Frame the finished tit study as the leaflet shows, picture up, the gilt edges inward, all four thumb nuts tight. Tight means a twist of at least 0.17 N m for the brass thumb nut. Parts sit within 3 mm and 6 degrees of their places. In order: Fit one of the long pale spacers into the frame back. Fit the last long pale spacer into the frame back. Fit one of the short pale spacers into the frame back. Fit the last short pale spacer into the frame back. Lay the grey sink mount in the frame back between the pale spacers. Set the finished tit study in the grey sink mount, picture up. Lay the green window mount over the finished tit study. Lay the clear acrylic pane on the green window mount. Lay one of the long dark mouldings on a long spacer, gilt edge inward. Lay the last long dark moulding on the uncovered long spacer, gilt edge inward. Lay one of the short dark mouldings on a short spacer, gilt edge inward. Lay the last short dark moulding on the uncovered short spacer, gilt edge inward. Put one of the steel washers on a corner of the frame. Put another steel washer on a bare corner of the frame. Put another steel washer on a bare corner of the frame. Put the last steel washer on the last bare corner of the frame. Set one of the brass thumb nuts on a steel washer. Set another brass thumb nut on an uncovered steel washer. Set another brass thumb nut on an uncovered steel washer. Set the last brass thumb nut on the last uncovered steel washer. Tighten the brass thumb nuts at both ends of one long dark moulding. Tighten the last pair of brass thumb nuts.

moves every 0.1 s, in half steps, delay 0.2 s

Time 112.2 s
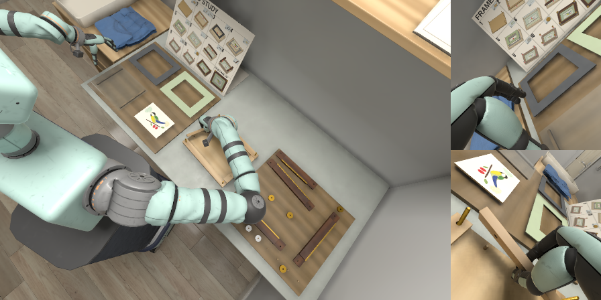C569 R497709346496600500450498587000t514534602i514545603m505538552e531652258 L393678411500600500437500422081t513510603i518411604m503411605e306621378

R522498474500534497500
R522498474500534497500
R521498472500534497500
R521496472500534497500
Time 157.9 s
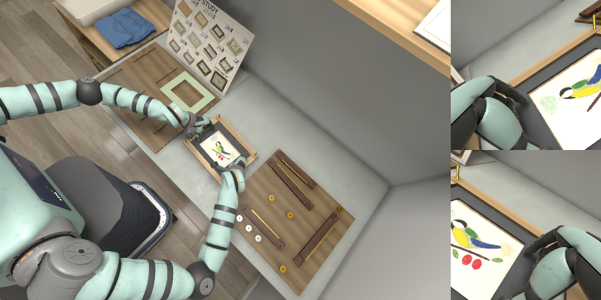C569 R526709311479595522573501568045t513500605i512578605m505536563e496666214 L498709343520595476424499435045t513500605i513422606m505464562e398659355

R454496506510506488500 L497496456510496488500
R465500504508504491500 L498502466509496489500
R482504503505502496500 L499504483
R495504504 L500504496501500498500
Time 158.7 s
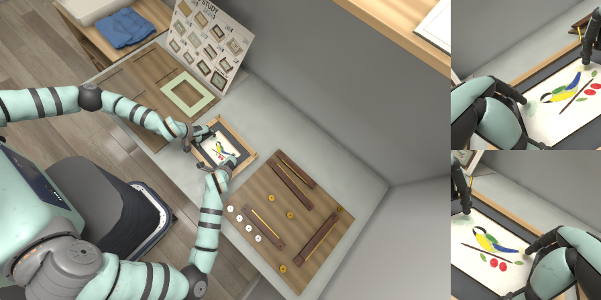C569 R519710313487595530576490565045t513500605i512578605m505536563e491672212 L499710336528595483426510434045t513500605i513422606m505464562e398663351

R500496504 L500496504
R498496503 L498496503
R498496503 L498496503
R498498503 L498496503
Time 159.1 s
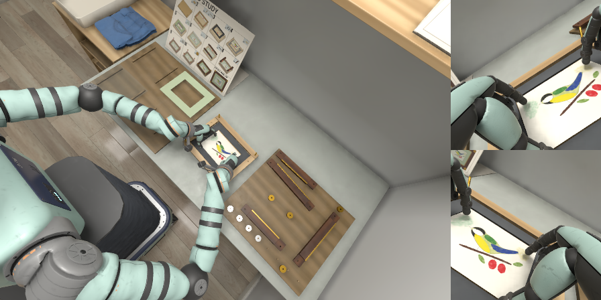C569 R519710314487595530576490565045t513500605i512578605m505536563e492672213 L500710336528595483426510434045t513500605i513422606m505464562e399662351

R499498502 L499496502
R500496500 L500496500
R503496499 L500496500
hold
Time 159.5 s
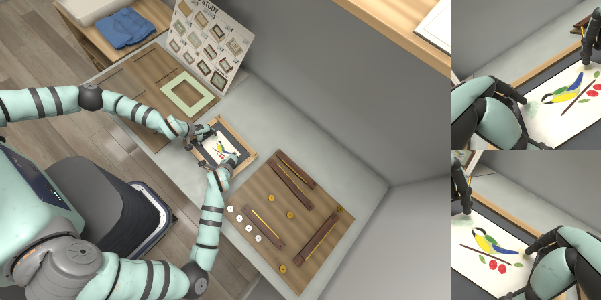C569 R520710314487595530575490565045t513500605i512578605m505536563e492672213 L500710337528595483426510434045t513500605i513422606m505464562e399662351

L498496499
R494492498 L497492498
R494488498 L495488497
R497490498 L494490498
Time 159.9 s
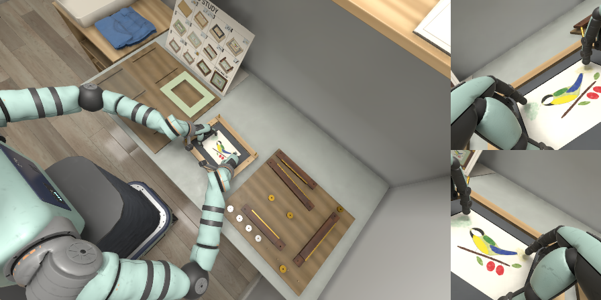C569 R520709314487595530576490565045t513500605i512578605m505536563e492672213 L500709337528595483426510434045t513500605i513422606m505464562e399662351

L496494500
hold
hold
R496474500 L497474501e505486508
R495452504t500496500i500504500 L496450502t500504500i500496500e504476517
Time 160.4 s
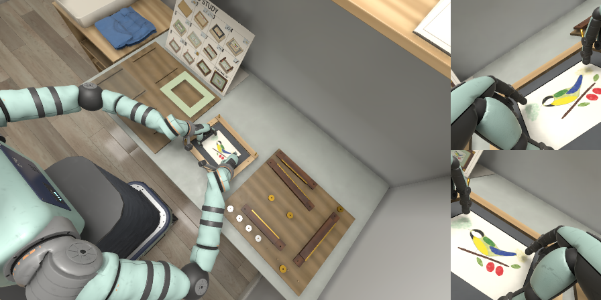C569 R520709314487595530576490565045t513500605i512578605m505536563e492671213 L500708337528595483426510434045t513500605i513422606m505464562e399662351

R491444518t500491499i500509499 L485444519t500509499i500491499
R482446536t500490498i500510498 L473450539499498502500t500509498i500491498
R472466563497498501500 L459468564t500506499
R465486585496496502500t500497499 L450488582497498501500
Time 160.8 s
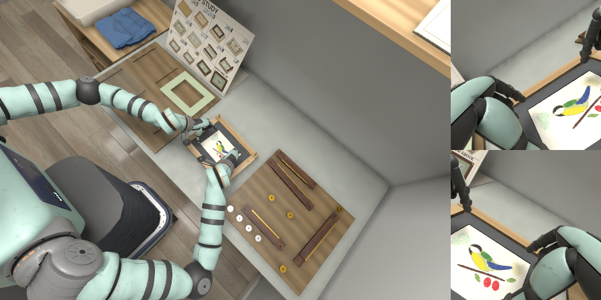C569 R517697320487595530575490565058t513491604i512588604m505536563e495668217 L496697343527595483426510433057t513509604i513413605m505464562e397658357

R462494594498496503500 L445498591496498502500i500497499e445490550
R460496593498496503500 L445498591498498503500e444486547
R461496591498496503500 L444496588499498502500e445486541
R461496591499496502500 L444496588499496502500
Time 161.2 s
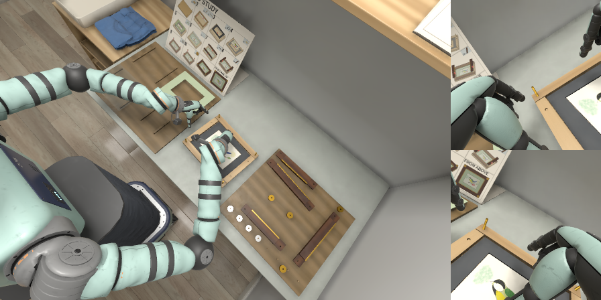C569 R511697338483595527574494567059t513490603i512587604m505536563e494669236 L486697360526595482427507432060t513510603i513413604m505464562e384656368

R460494593499496502500 L444496588498496503500
R460496593497496501500 L443496590
R460496593497496501500 L445496591498498503500
R462498590499496502500 L446498589498496503500
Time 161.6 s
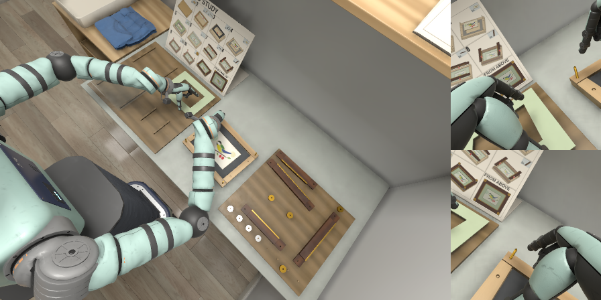C569 R502697358481595524572497570060t513490603i512587604m505536563e489667257 L474697380525595482429506430060t513510603i513412604m505464562e372653376

R468510577499496502500 L447496587
R474520559 L445496586499498502500
R484514533 L444498588498498503500
L446498584498496503500
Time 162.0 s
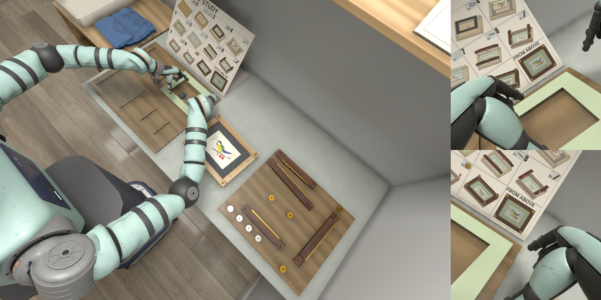C569 R495700377478595521570500572060t513490603i512588604m505536563e481661275 L461697402524595480430503429060t513510603i513412604m505464562e362649380

L456508574
R500498496502500501500 L465520556499498502500
L480514532
hold
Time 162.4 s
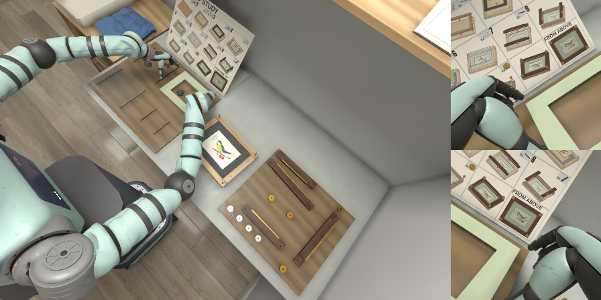C569 R494700377478595522570499572060t513490603i512588604m505536563e480661276 L452700417523595479431500427060t513510603i513412604m505464562e358649381

R500496496
L499496494
hold
hold
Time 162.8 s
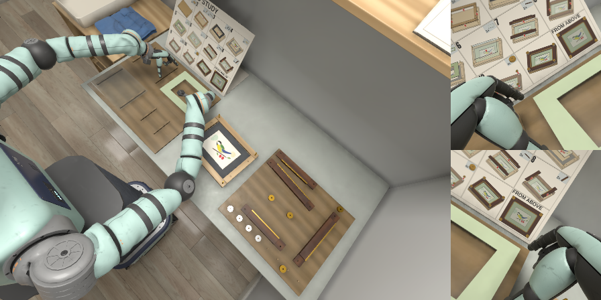C569 R495700377478595522570499572060t513490603i512588604m505536563e480661276 L452701418523595479431500427060t513510603i513412604m505464562e358649381

R500498496 L502496494
R503498495
L502496494
hold
